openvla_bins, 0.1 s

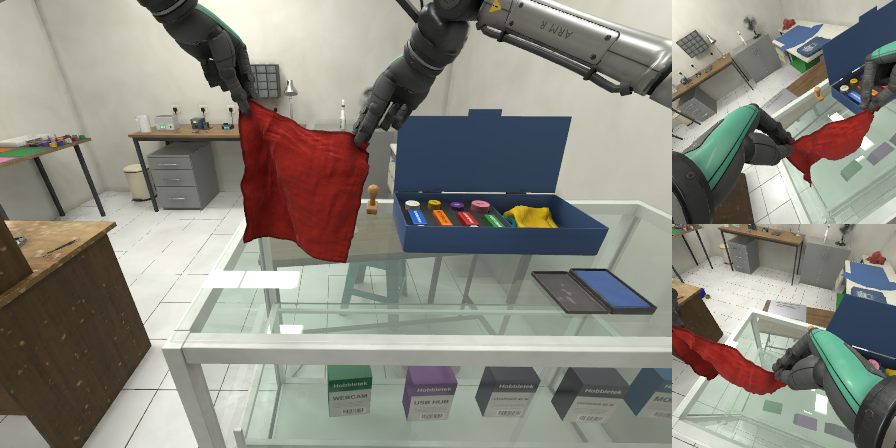R 40 -143 493, -49 80 34, 2 -38 92, 0, tips 14 39 125, 24 46 124, 5 46 125, -10 43 56, -22 42 51. L -139 -185 471, 25 86 44, -17 49 -86, 0, tips 15 -40 125, 24 -50 125, 6 -48 125, -10 -43 56, -22 -41 51. Base. Head 0 23. Camera 367, 0 -89 -46

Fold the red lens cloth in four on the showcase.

129 124 129 131 130 123 0 128 128 128 128 128 128 128 128 128 128 128 128 128 128 128 127 129 131 126 125 123 0 128 128 128 128 128 128 128 128 128 128 128 128 128 128 128 128 128 128 128 128
